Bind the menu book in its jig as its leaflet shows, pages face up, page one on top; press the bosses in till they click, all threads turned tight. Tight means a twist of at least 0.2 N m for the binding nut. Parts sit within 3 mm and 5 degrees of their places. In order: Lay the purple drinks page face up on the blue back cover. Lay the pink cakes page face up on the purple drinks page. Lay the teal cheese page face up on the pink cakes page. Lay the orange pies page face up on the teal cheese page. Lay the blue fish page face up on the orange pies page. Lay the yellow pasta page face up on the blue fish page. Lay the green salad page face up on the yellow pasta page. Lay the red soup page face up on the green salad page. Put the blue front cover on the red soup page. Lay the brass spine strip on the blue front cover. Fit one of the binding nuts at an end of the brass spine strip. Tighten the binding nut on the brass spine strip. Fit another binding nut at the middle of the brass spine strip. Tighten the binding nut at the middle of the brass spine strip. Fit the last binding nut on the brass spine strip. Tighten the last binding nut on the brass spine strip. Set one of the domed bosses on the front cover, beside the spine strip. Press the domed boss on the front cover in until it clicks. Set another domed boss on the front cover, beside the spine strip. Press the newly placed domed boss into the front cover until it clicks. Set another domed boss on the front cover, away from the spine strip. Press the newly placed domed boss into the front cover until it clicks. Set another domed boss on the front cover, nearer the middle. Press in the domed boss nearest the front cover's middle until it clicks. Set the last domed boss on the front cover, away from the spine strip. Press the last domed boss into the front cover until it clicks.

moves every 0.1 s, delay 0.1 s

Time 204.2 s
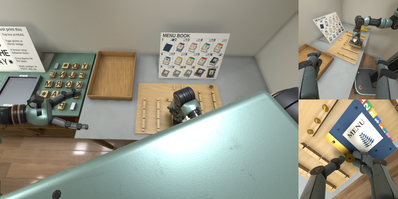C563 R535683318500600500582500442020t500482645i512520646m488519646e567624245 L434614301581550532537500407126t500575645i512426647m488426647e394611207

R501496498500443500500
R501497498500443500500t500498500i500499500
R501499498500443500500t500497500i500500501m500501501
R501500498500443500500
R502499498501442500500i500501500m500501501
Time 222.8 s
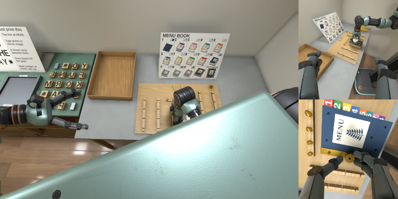C563 R536684318500600499524499403025t500479645i512521646m488521646e567624246 L434614301581550532537500407126t500575645i512426647m488426647e394611207

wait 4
R501500498
hold
hold
R500500500i500499500m500499500
R500501500t500504500i500495500m500495500
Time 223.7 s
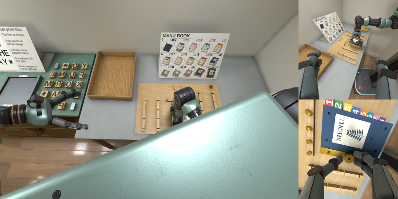C563 R536684318500600500524499403025t500479645i512521646m488521646e567624246 L434614301581550532537500407126t500575645i512426647m488426647e394611207

hold
Ri500495500m500495500
R500499500501501501500t500504501i500501500m500501500
R500499500501503501500t500499500i500499499m500499499
R501499500500512500500t500507497i500492497m500492497
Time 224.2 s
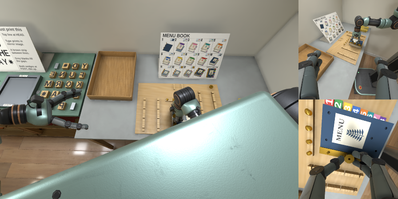C563 R536684318500600500523500403019t500483646i512519647m488518647e568624245 L434614301581550532537500407126t500575645i512426647m488426647e394611207

R501500500500523500500t500515493i500484495m500485495
R501500500500538500500t500522490i500481493m500481493
R501499500500550500500t500520490
R502499500500556500500t500520490
R502499499500557500500t500519491m500485494
